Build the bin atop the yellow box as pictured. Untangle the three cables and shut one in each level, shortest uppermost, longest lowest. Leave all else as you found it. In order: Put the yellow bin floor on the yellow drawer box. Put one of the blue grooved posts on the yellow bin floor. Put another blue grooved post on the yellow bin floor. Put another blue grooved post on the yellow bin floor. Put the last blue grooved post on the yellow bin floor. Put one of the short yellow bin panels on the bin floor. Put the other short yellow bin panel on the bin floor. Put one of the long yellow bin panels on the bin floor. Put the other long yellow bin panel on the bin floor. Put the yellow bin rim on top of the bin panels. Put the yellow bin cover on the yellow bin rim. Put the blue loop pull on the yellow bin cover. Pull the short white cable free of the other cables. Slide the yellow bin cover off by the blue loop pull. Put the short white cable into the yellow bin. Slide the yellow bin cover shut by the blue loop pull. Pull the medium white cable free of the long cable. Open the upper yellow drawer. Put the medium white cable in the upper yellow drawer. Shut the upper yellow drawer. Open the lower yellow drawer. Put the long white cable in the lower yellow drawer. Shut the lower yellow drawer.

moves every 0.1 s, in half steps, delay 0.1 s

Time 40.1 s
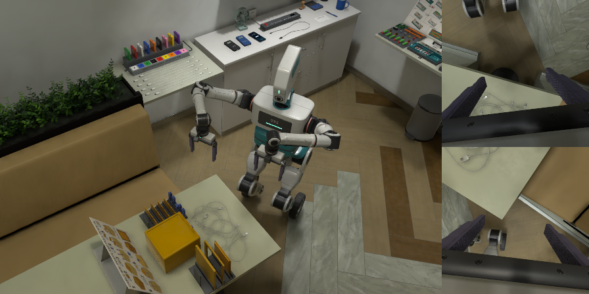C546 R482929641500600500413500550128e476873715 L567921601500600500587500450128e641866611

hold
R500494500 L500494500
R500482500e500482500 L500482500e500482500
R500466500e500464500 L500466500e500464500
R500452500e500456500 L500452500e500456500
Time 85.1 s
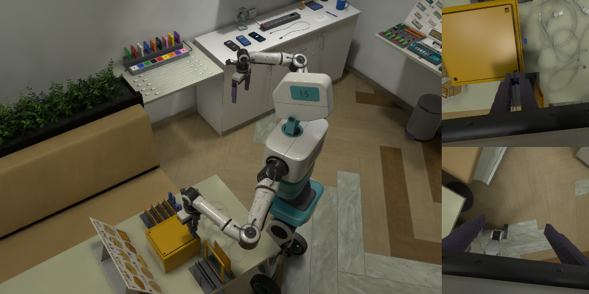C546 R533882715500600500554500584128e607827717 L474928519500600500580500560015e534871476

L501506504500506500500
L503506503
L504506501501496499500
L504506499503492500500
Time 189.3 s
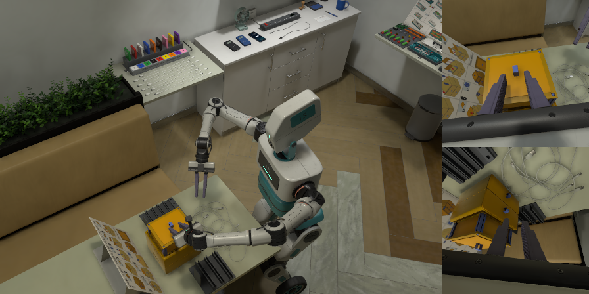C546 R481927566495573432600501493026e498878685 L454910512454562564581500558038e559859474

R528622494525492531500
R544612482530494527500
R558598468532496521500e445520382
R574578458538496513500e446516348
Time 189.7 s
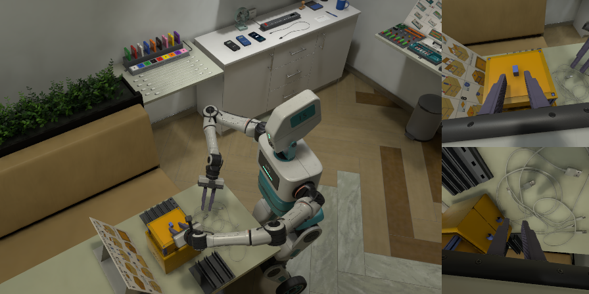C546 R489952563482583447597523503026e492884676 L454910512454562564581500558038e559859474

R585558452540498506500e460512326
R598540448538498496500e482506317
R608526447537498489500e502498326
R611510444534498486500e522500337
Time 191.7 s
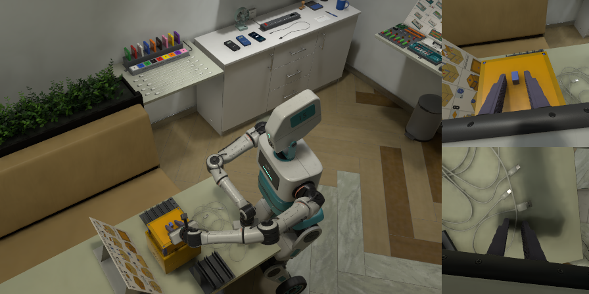C546 R538978534500600501599500516026e498896596 L448918520454561564581500558038e553864477

hold
hold
L500500500
hold
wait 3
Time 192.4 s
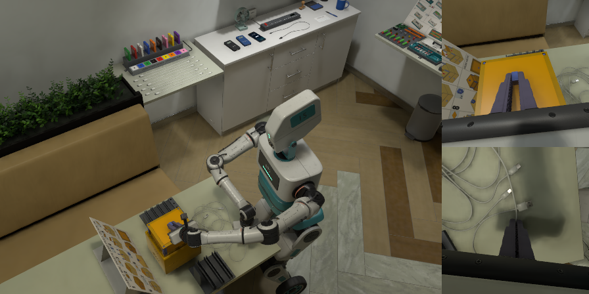C546 R538978534500600500599500516002e499896596 L448918521454562564581500558013e553864478

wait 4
R500498500
R501482501
R504464504
R518468513500506500500
R537482523500510500500
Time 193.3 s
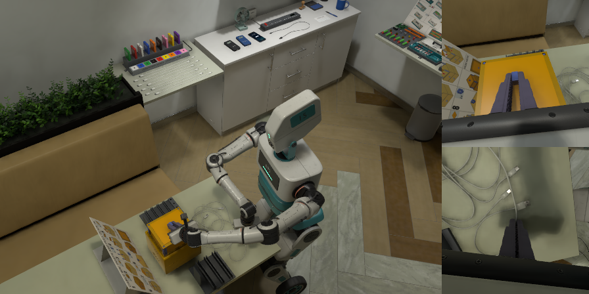C546 R538973534500600500599500515002e498894596 L448918521454562564581500558013e553864478

R551494531500512500500
R556500534500514500500
R549508530500514500500
R538514521501510499500
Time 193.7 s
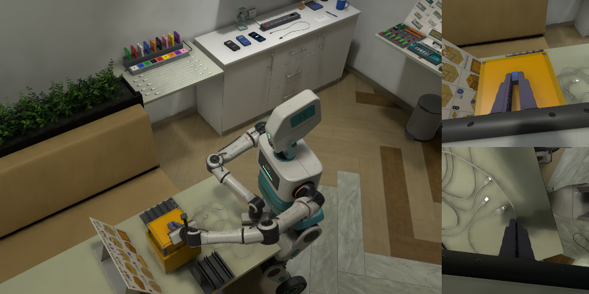C546 R549972541500600500600500506002e498894596 L448918521454562564581500558013e553864478

R521524513
R507530504500502500522
R500520500
hold
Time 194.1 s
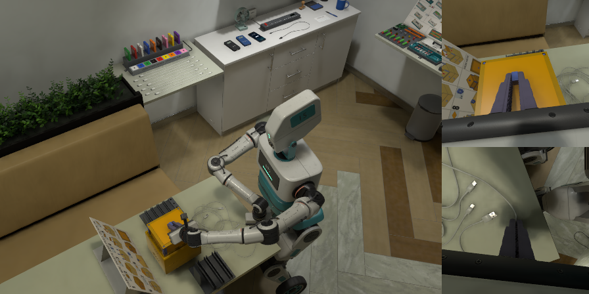C546 R553977543500600500600500502002e500897595 L448918521454562564581500558013e553864478

R500500500
R500496500
R499476499
R496454501500502500512
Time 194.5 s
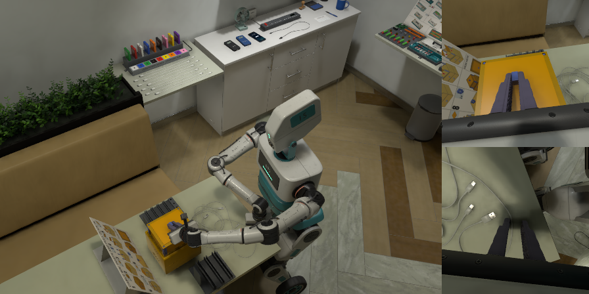C546 R553976543500600500600500502024e500898595 L448918521454562564581500558013e553864478

R490458504500520500500
R486472503500538500500
R483482506500548500500
R480488506500552500500
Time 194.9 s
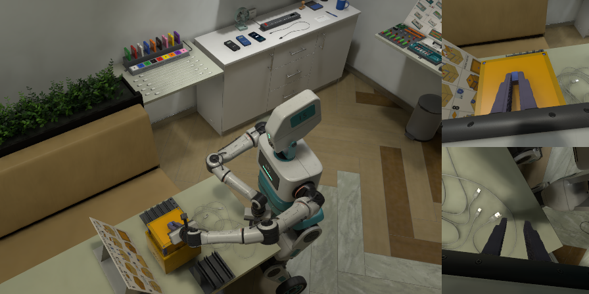C546 R551968544500600500599500483036e498894596 L448918521454562564581500558013e553864478

R477488506500554500500
R479488507501554499500
R479488507500554500500
R477488506500554500500
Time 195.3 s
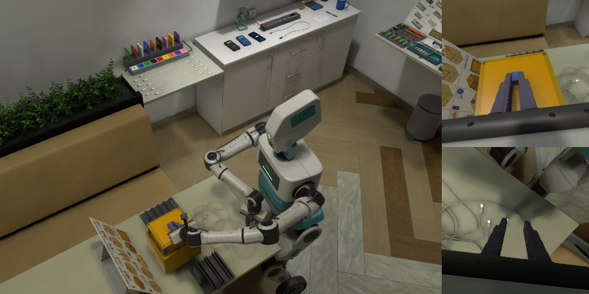C546 R546966545500600500584500445036e495894600 L448918521454562564581500558013e553864478

R477488506501554501500
R480490506501550501500
R489492503500530500500
R496498501500510500500
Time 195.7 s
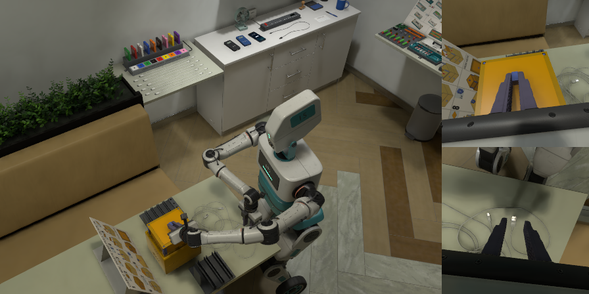C546 R542963546500600500558500418036e493894603 L448918521454562564581500558013e553864478

hold
hold
R489518494500498500500
R479538487500496500500
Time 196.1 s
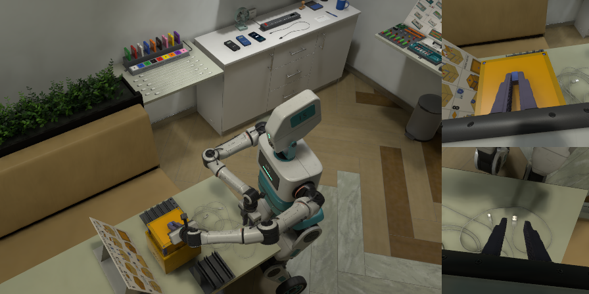C546 R541963546500600500556500417036e493894604 L448918521454562564581500558013e553864478

R480550489
R489552494
R497542497
R499530499500500500464
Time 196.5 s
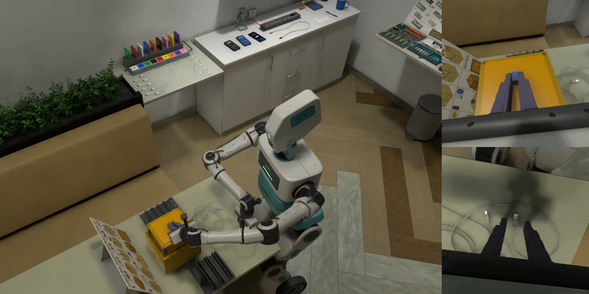C546 R538974545500600500558500418036e494898605 L448918521454562564581500558013e553864478

hold
R500504500
hold
hold
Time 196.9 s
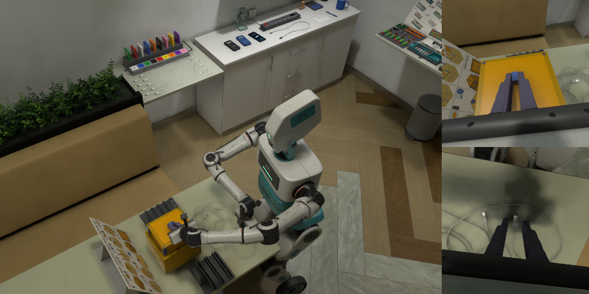C546 R538977544500600500558500418020e494900605 L448918521454562564581500558013e553864478

hold
R500494500
R500462500
R500428500
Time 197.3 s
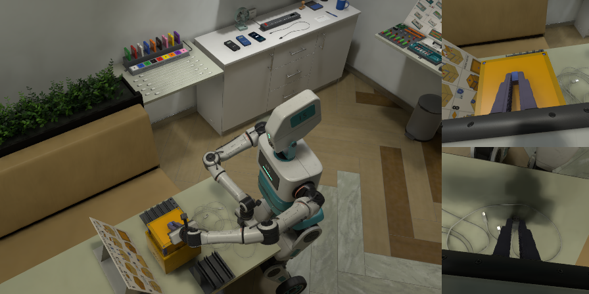C546 R538973544500600500558500418014e494899605 L448918521454562564581500558013e553864478

R500414500
R499412501
R493408499500506500500
R487404499499514501500
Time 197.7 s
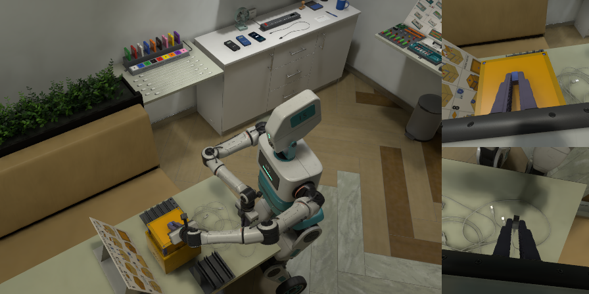C546 R538956544500600500557500418014e493891604 L448918521454562564581500558013e553864478

R479398498497526500500
R472392497496534501500
R467390496494538503500e497426514
R467392496493538504500e503410517
